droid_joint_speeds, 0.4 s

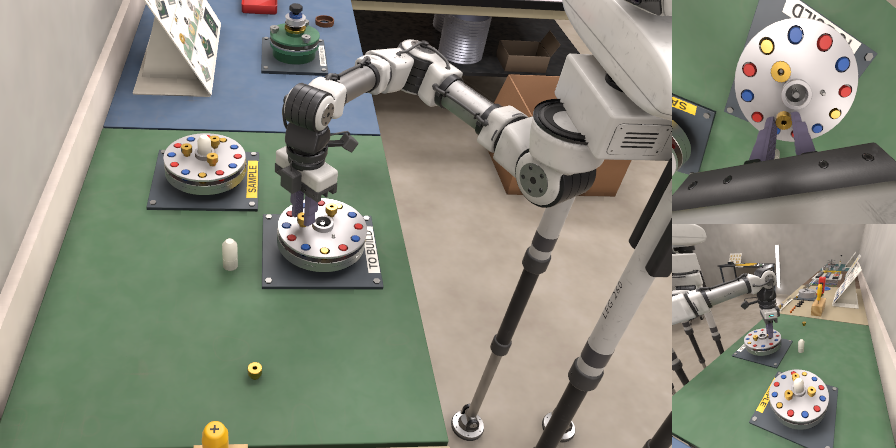R joints 61 94 -78 115 100 -100 -164, 671 -23 953, -1 0 -100, -64 77 0, 22. Torso joints 598. Base. Camera 743 895 1729, -11 -75 -65, -99 7 8

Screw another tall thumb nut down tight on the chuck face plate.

[0.01, 0.07, -0.04, 0.00, 0.03, 0.06, 1.00, 1.00, -0.001, 0.000, 0.000, 0.000]
